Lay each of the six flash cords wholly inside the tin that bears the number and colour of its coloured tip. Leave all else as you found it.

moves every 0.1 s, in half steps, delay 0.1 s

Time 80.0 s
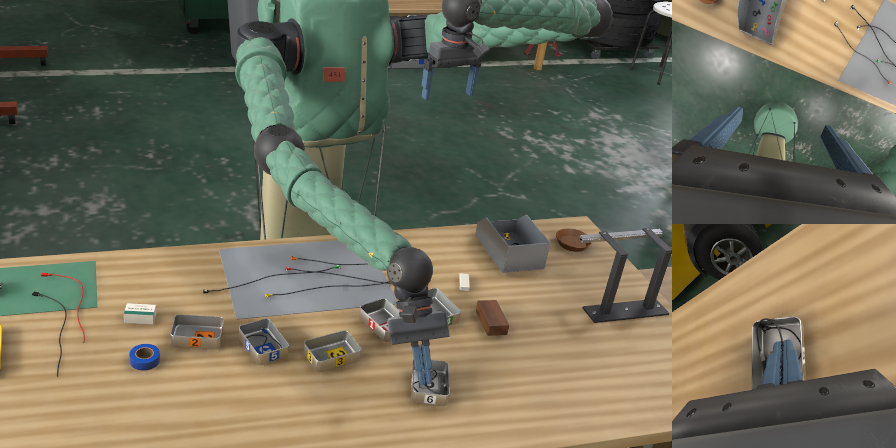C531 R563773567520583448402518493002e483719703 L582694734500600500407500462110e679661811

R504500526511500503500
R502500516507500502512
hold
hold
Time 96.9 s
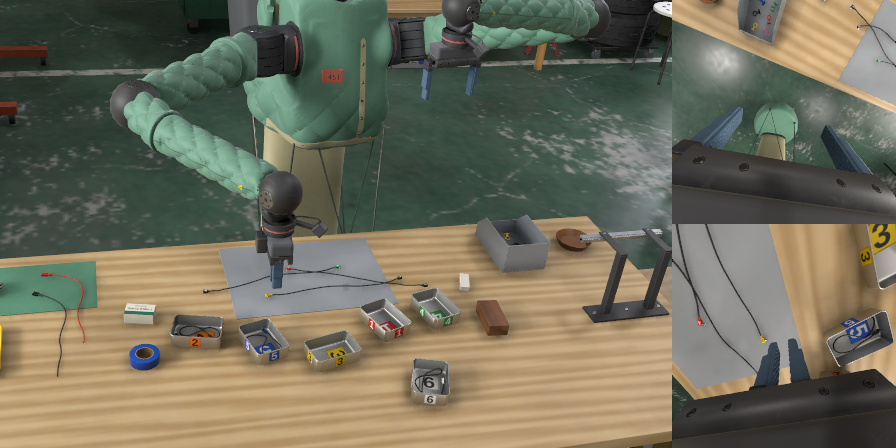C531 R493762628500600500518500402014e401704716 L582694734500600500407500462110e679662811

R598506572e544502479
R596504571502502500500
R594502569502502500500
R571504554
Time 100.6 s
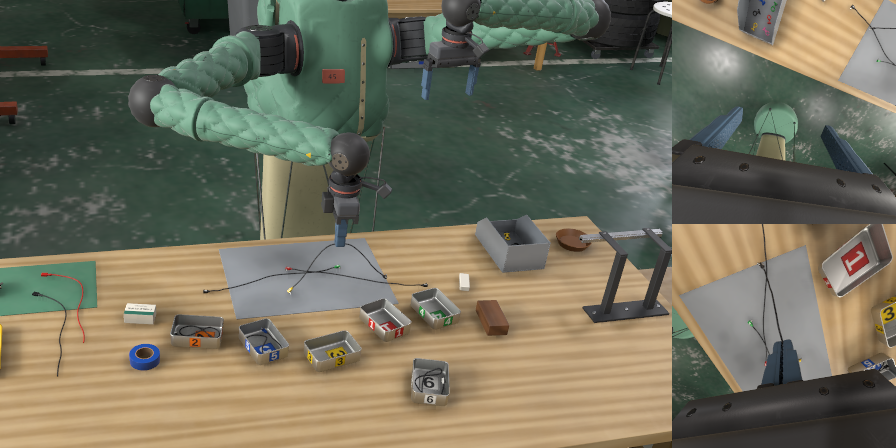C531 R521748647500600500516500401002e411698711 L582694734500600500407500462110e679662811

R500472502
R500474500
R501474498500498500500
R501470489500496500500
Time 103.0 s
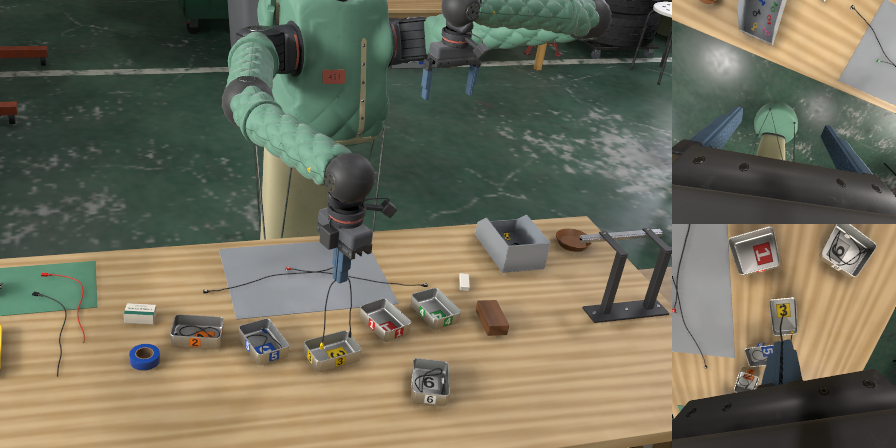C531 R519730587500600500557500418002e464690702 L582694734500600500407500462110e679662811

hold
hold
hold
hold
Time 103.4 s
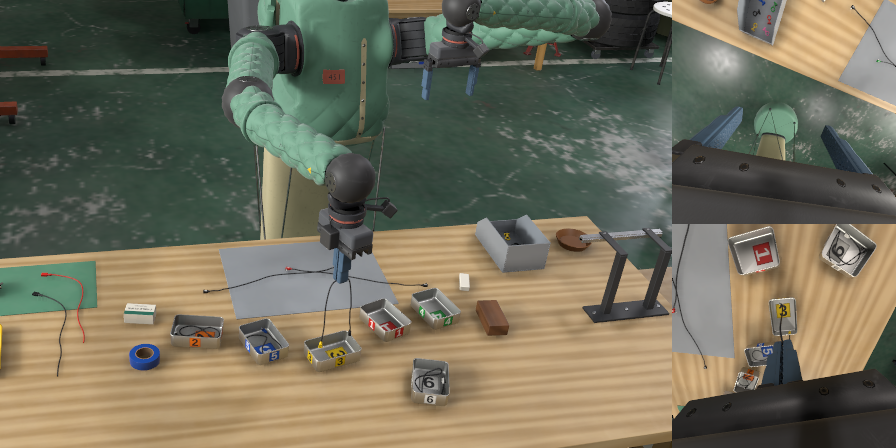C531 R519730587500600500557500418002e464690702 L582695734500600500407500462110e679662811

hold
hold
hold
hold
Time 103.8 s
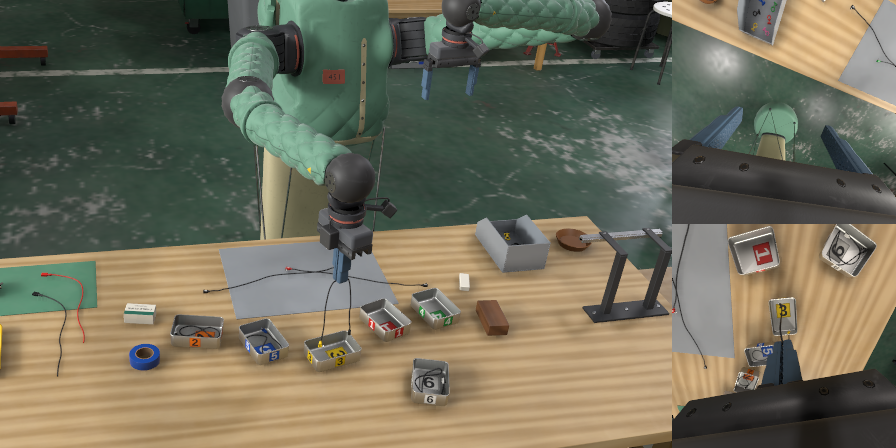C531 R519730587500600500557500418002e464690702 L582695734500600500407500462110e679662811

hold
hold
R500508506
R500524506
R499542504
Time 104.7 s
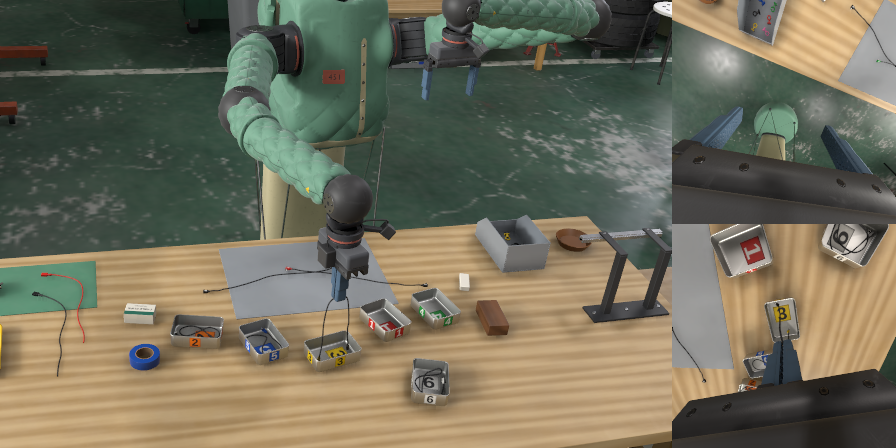C531 R518742587500600501538500408002e462697701 L582695734500600500407500462110e679662811

R502500508498602500500
R500492506498610500500
R500498506500614500500
R501502506500614500500
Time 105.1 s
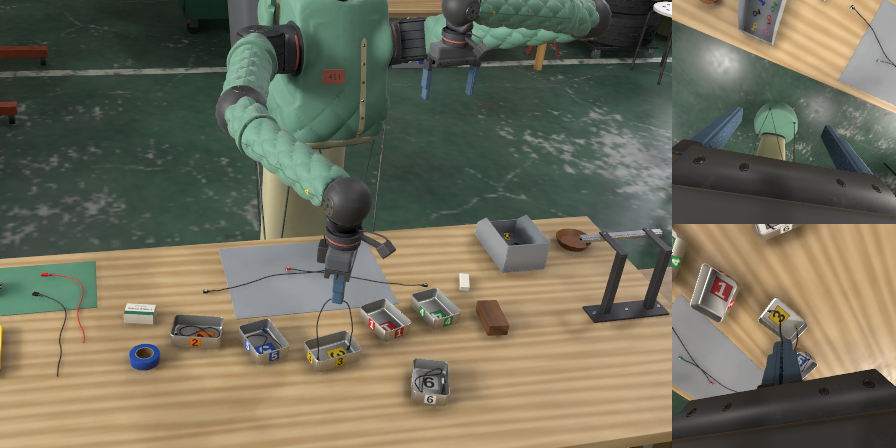C531 R518743587500600500461500408002e461696701 L582694734500600500407500462110e679662811

R501500506500610500500e549508498
R499498504500610500500
R500494506500614500500
R502506508500614500500
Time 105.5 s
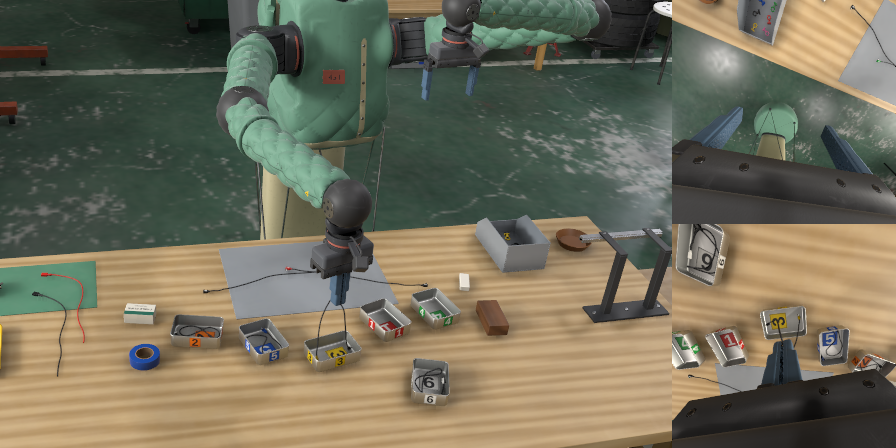C531 R519743587500600500411500455002e461696701 L582695734500600500407500462110e679662811

R500516506500612500500e547518497
R499530504500610500500e545518497
R501540504500610500500
R501550506500610500500
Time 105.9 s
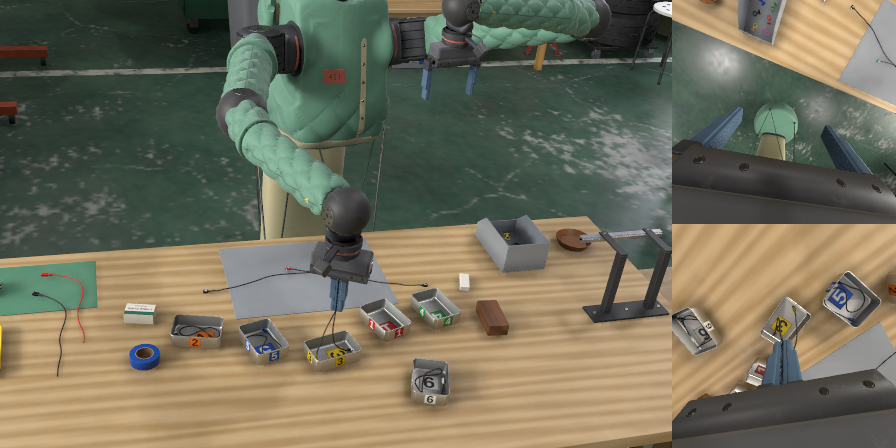C531 R519748587500600500406500534002e461697701 L582694734500600500407500462110e679662811

R500554506498612500500
R499552504498612500500
R501546504500612500500e546534501
R501546506500614500500e547532499
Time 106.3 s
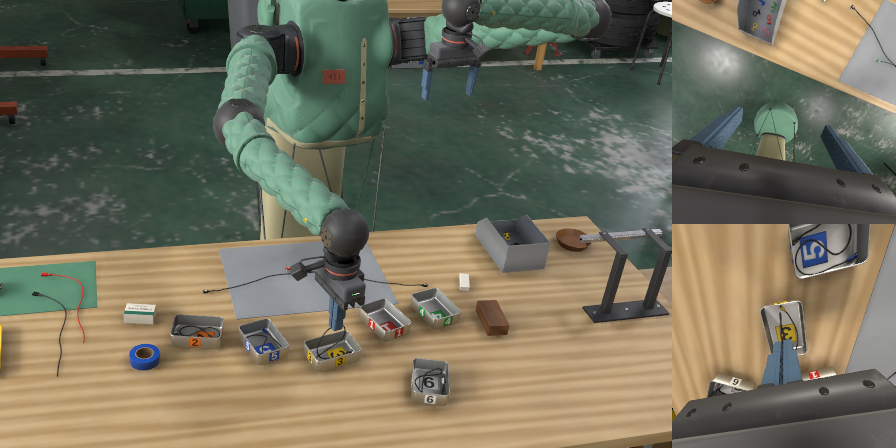C531 R519762587500600501470499595002e460705701 L582694734500600500407500462110e679662811

R501540506498612500500e543532498
R500542506498612500500e543534498
R499540504500610500500e548532501
R499536504500586500500
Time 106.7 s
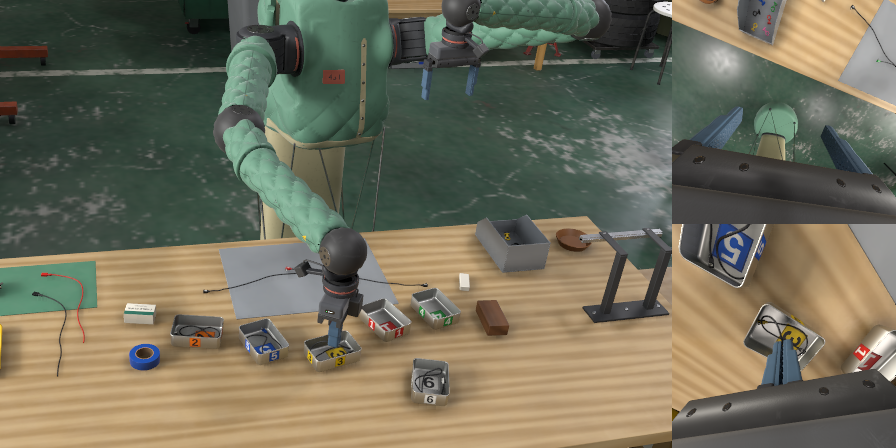C531 R519770587500600500541500591002e460707701 L582695734500600500407500462110e679662811

R501530506500550500500
R501516506498490500500
R501502506498434500500
R499496504500404500500
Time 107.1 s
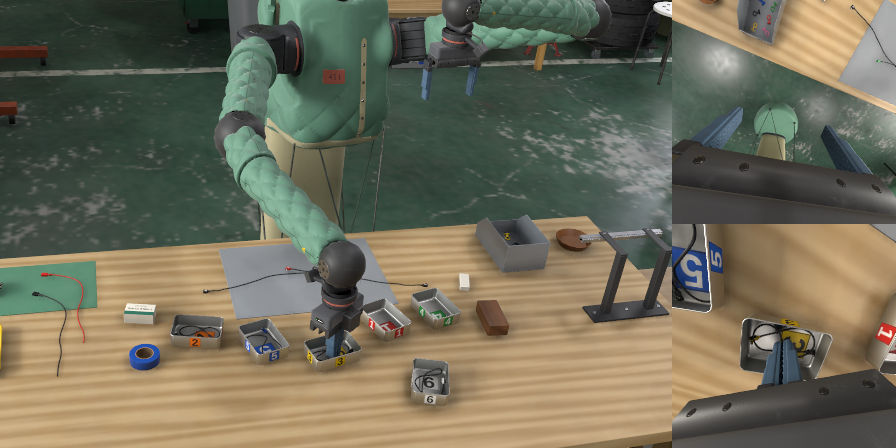C531 R519776587500600500557500582002e460711701 L582695734500600500407500462110e679662811

R499496504500390500500e551514498
R501496504500388500500
R501494506500388500500
R500498506500400500500
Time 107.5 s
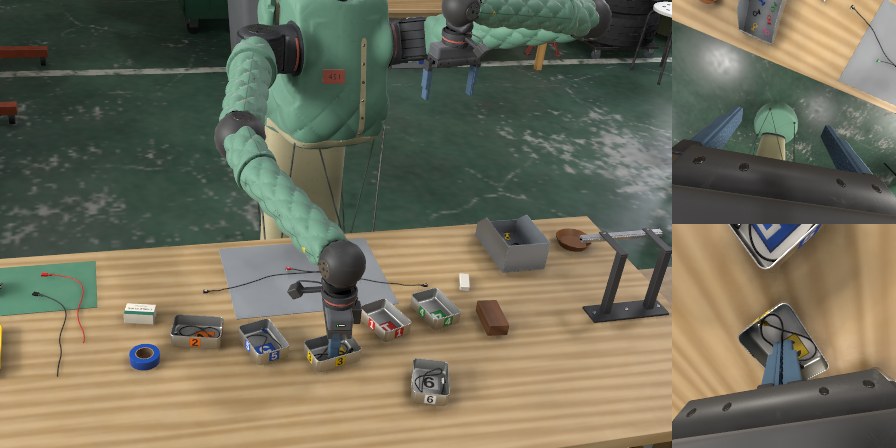C531 R519776587500600500472500596002e460712701 L582694734500600500407500462110e679662811

R499496504500414500512e546512501
R499494504500446500500
hold
hold
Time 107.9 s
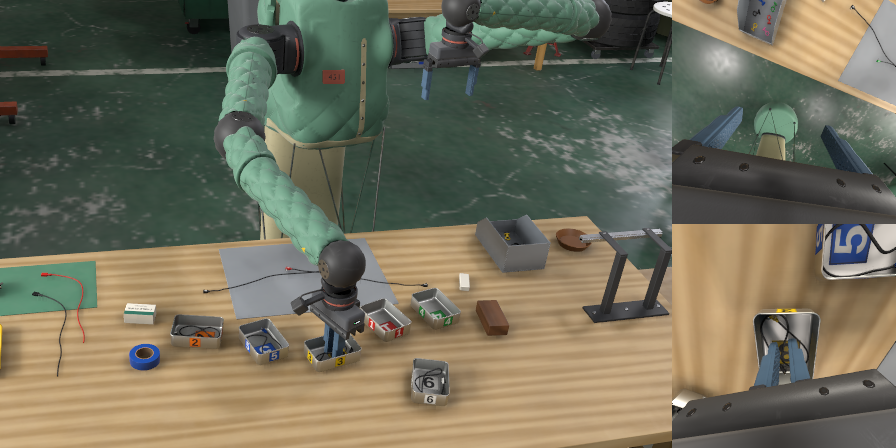C531 R519776587500600500435500576014e460711701 L582694734500600500407500462110e679662811

R499496504500500500500
R501480504
R500460506
R483436516
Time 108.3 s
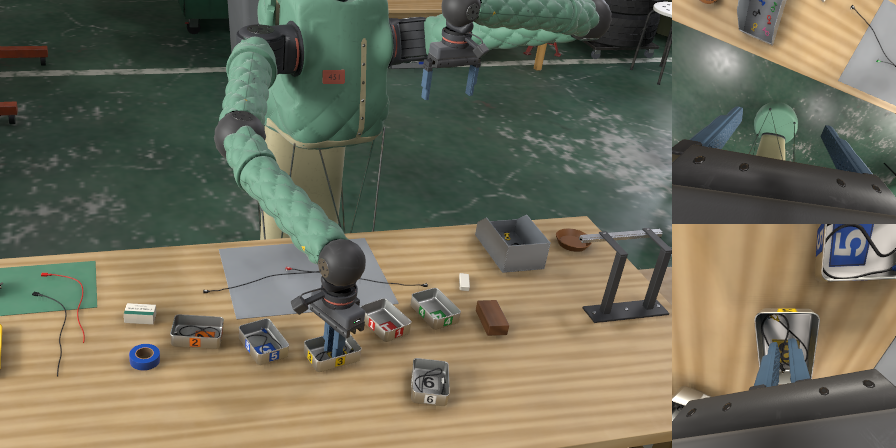C531 R519774587500600500435500576014e460711701 L582695734500600500407500462110e679662811

R462422530
R435430547e419474506
R418454562e394478514
R437478547e431496513 L499498502
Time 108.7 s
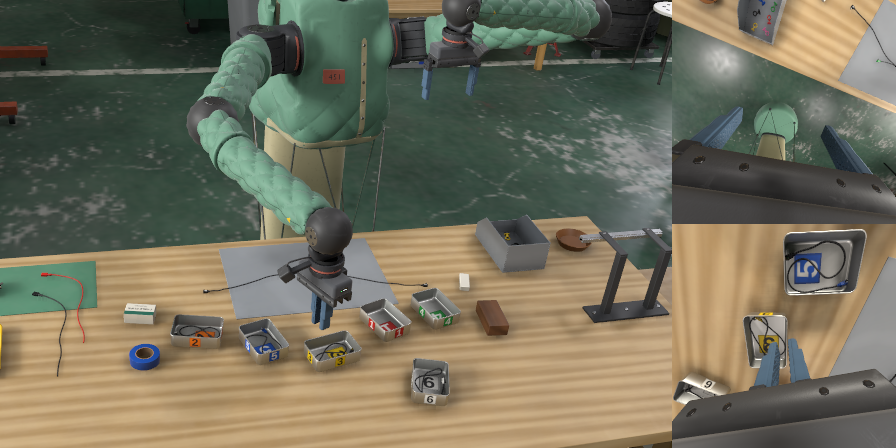C531 R507760596500600499435500576014e437702703 L582694734500600500407500462110e679662811

R474490521
hold
R500498502 L506500500
R497498505500500500500
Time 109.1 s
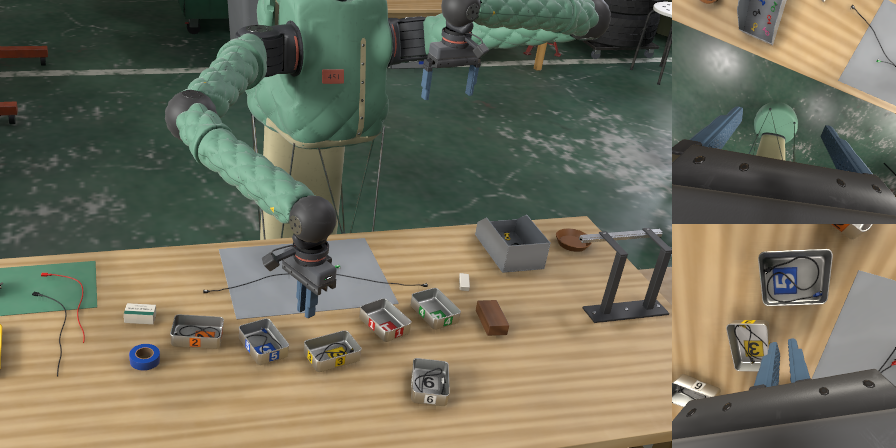C531 R504759598500600500435500576014e433702704 L582695734500600500407500462110e679662811

R504496516500488500500
R514496532500470500500
R529498559500442500500 L499496504
R541502581500416500500e481510505
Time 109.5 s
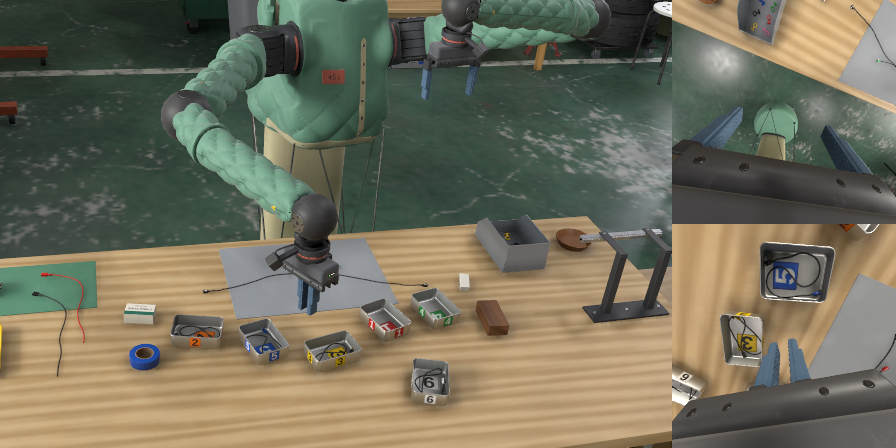C531 R505760602500600500425500566014e430702705 L582694734500600500407500462110e679662811

R549504597500398500500e479506505
R553504606500390500500e481508505
R552506611502388500500e484514504
R552506611502386500500e490510502
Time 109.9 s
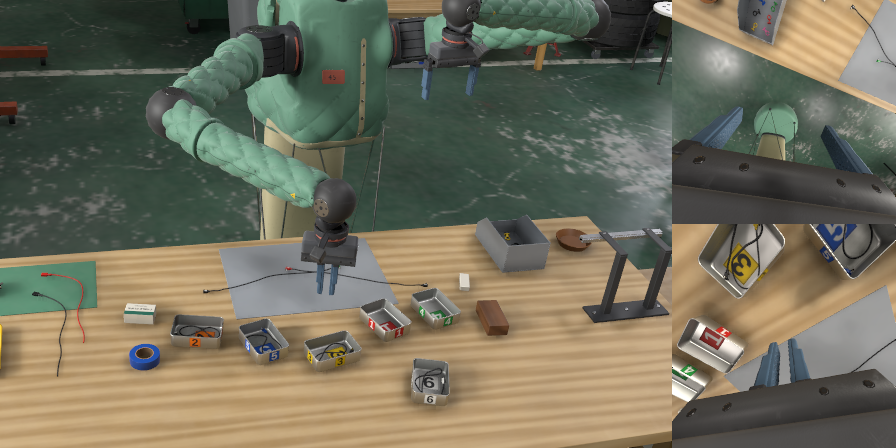C531 R515761622500600499400500498014e421702707 L582694734500600500407500462110e679662811

R552508609502386500500e496510501
R553506606502388500500e502512500
R550504603502394501500e511514495 L503498503
R546504594500404502500e513510495
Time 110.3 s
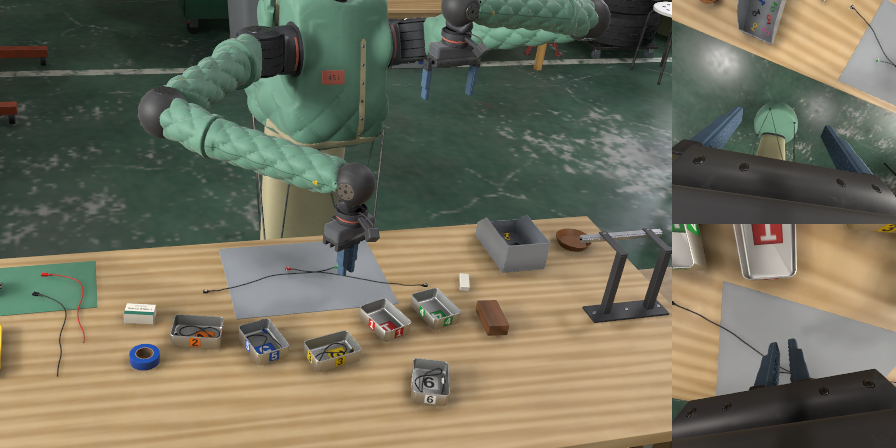C531 R527764647500600500441500419014e416704709 L582695734500600500407500462110e679662811

R534502570500428500500
R521502544502454500500
R509496520502480500500
hold
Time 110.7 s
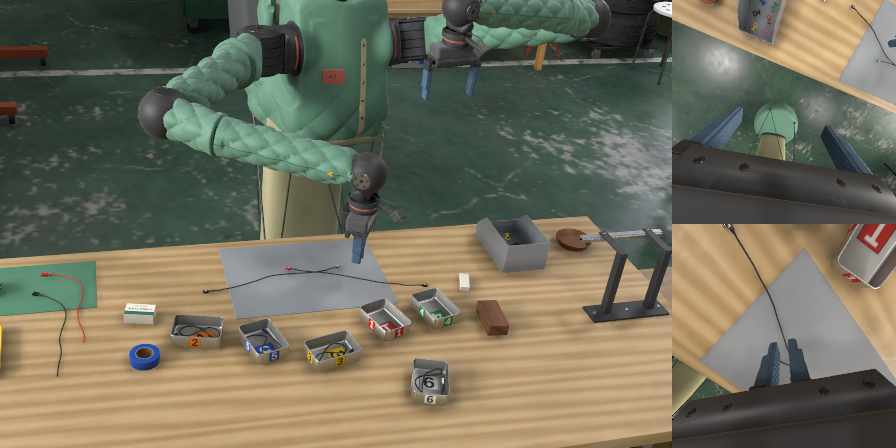C531 R532764657500600500475500403014e416704709 L582694734500600500407500462110e679662811

hold
R500524502500496500500
R501550504500492500500
R501560504
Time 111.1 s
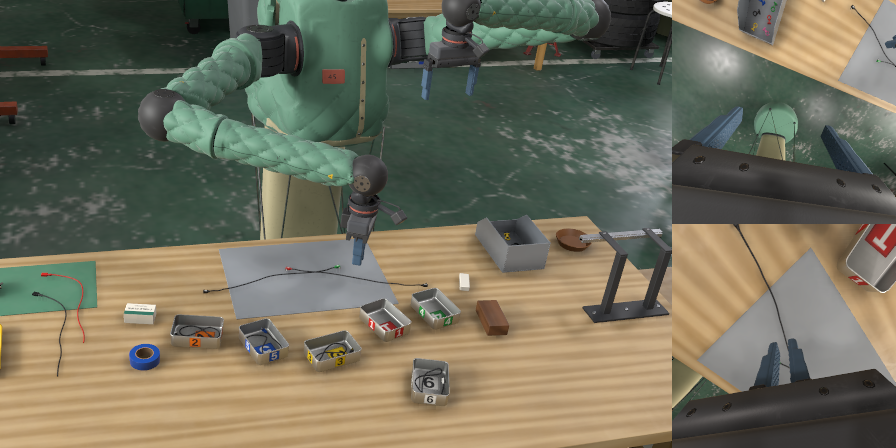C531 R532768657500600500477500403014e416705709 L582694734500600500407500462110e679662811

R500548502
R500530502e515518494
R500514502500500500497e513508495
hold
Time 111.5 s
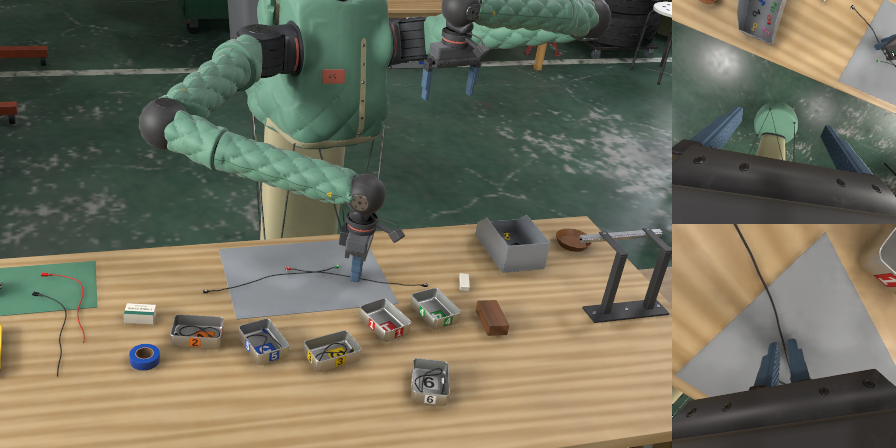C531 R532777657500600500479500402014e417710708 L582694734500600500407500462110e679662811

R501500504
R501500504500500500497
hold
R500500502500500500497
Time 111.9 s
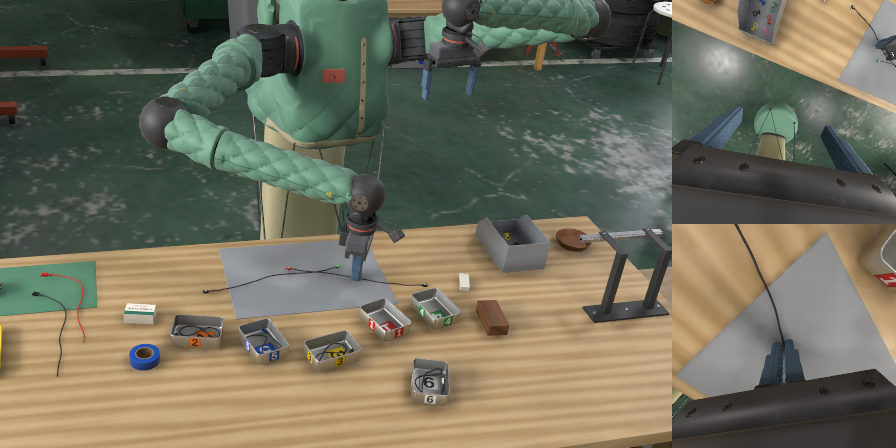C531 R532777657500600500479500402006e417710708 L582695734500600500407500462110e679662811

hold
hold
R500496502
R500476502
R500448502
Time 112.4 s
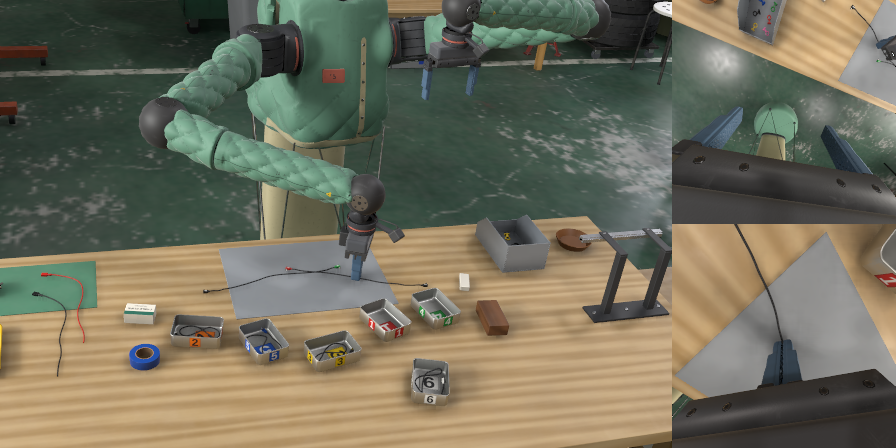C531 R532776657500600500479500402001e417709709 L582695734500600500407500462110e679662811

R501414504
R501394504e514462497
R501390504e517458496
R502396501e516460498
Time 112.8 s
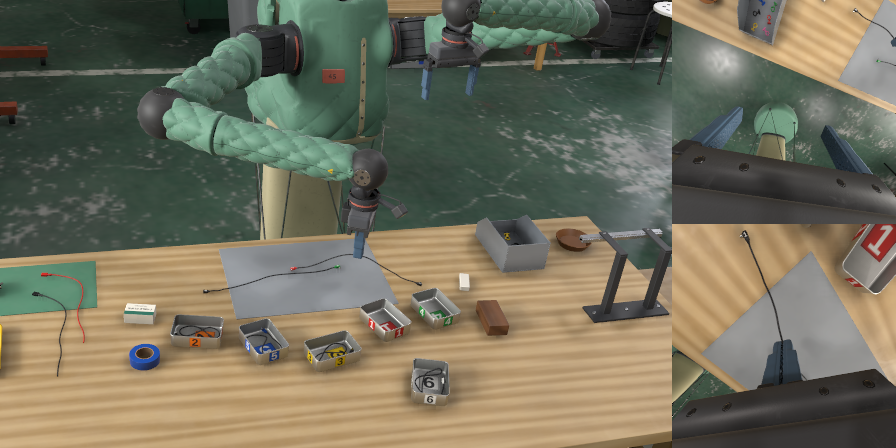C531 R532759657500600500479500402001e416704709 L582694734500600500407500462110e679662811

R502422501
R500450502
R500466502
R500474502
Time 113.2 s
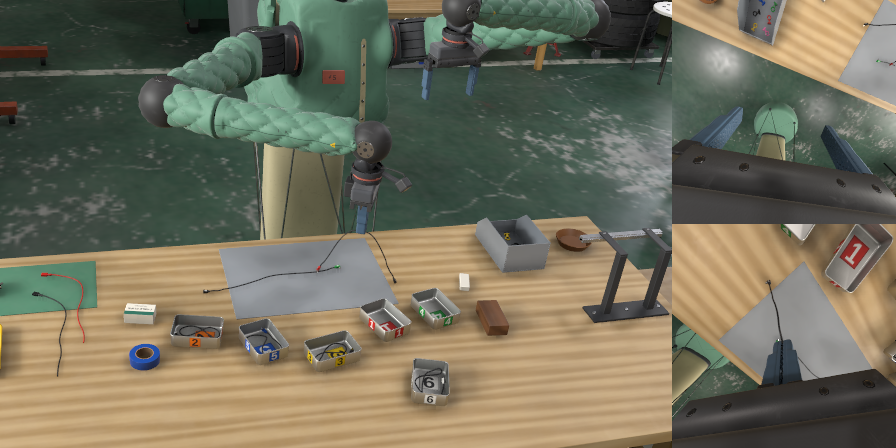C531 R532745657500600500479500402001e417697709 L582694734500600500407500462110e679662811

R502478500500496500500
R505474495500490500500
R508466482500478500500
R515458468500464500500
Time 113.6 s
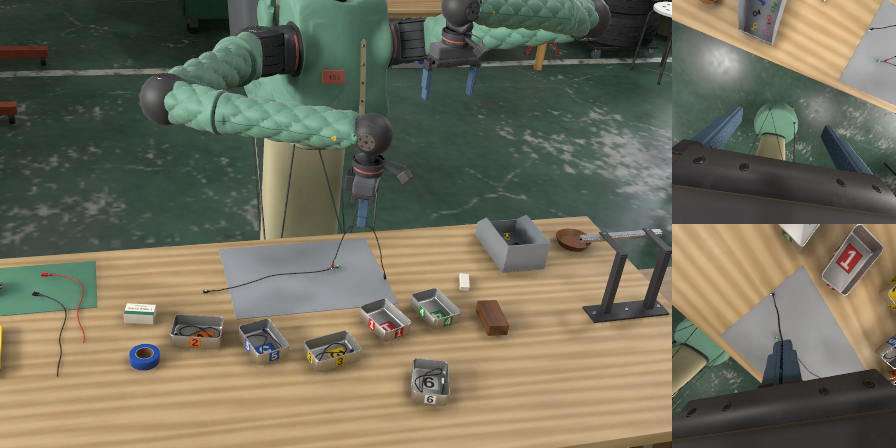C531 R533740656500600500484500401001e418695709 L582694734500600500407500462110e679662811

R521452452498446500500e558482484
R525452436498432500500
R527464425500422500500
R530484420500414500500
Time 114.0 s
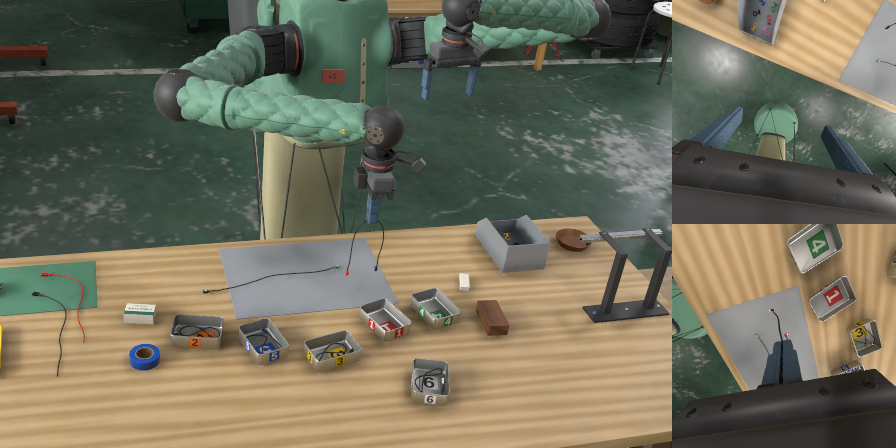C531 R537731643500600500526500404001e426691707 L582694734500600500407500462110e679662811

R530494420498410500500e586506483
R529496425498408500500e587502486
R524494432498408500500e589508486
R521496443498406499500e582510488
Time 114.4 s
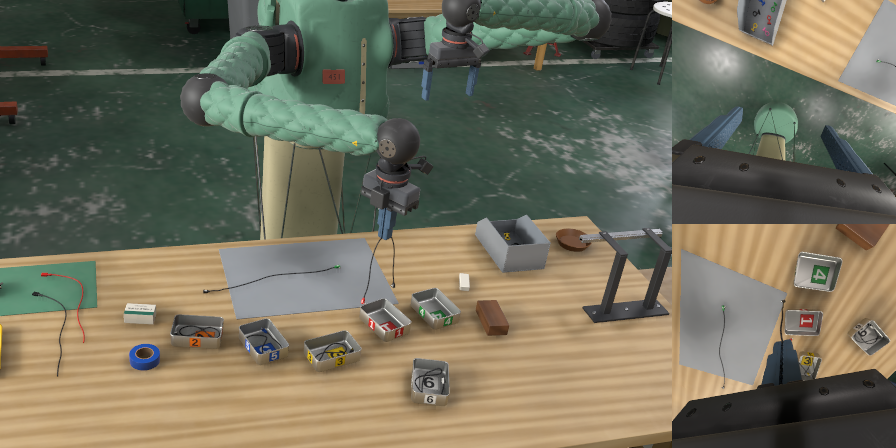C531 R543730626500600501580501440001e441691704 L582695734500600500407500462110e679662811

R517498452498404499500e572508492
R512498466498404500500e565510494
R510498475498406500500e557510496
R507498486498416500500
